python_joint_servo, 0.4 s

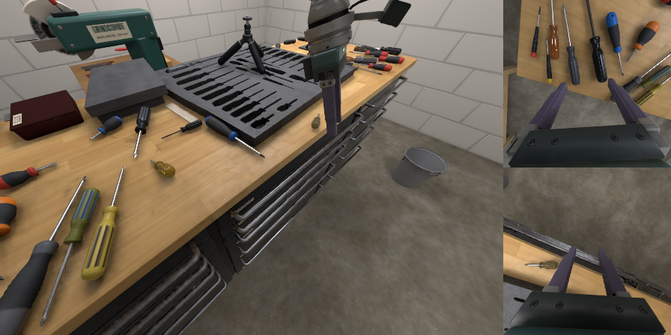R joints 39 56 -45 80 64 -109 -6, 261 -383 79, -38 -11 -92, -33 94 2, 43. L joints 54 53 -53 86 68 -91 -130, 388 298 124, 8 -3 -100, 42 -91 6, 80. Torso joints 741. Camera 157 -53 283, 48 -44 -76, -68 -74 0
right.servo_j([0.683, 0.978, -0.777, 1.392, 1.108, -1.895, -0.100])
right.gripper.move(0.043)
left.servo_j([0.942, 0.922, -0.917, 1.504, 1.189, -1.585, -2.263])
left.gripper.move(0.080)
torso.move(0.741)

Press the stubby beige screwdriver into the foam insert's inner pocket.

right.servo_j([0.757, 0.927, -0.890, 1.364, 0.977, -1.898, -0.369])
